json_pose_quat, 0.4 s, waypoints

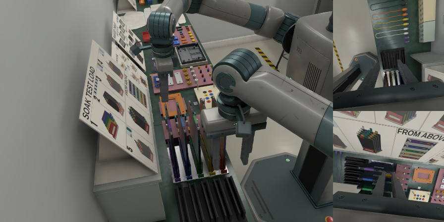R 643 -30 320, 8 -1 -100, -6 -100 0, 20. L 542 325 355, 0 0 -100, 100 -6 0, 60. Camera 720 712 893, -8 -75 -65, -97 20 -11
{"right": {"position": [0.643, -0.030, 0.320], "rotation": [0.001, 0.999, -0.029, 0.041], "gripper": 0.020}, "left": {"position": [0.542, 0.325, 0.355], "rotation": [0.000, 0.727, 0.687, -0.001], "gripper": 0.060}}

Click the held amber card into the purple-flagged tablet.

{"right": {"position": [0.643, -0.030, 0.300], "rotation": [-0.003, 0.999, -0.028, 0.039], "gripper": 0.000}, "left": {"position": [0.542, 0.325, 0.354], "rotation": [0.000, 0.727, 0.687, 0.000]}}
